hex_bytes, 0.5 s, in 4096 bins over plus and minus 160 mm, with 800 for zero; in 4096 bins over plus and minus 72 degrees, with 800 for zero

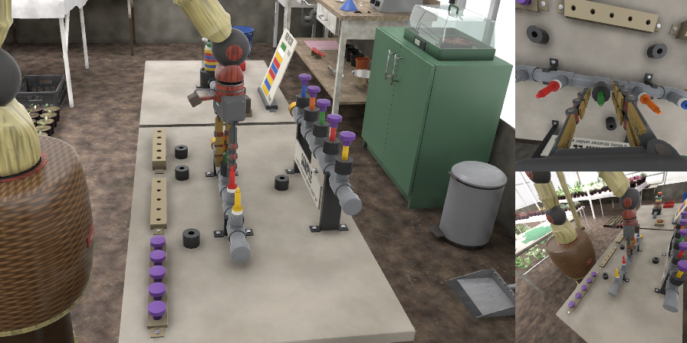R -48 591 1179, -1 100 0, -34 -1 94, 46. Camera 697, 2 46 89, 100 -4 0

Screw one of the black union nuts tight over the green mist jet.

7FA7F87F47FE80D159A6D
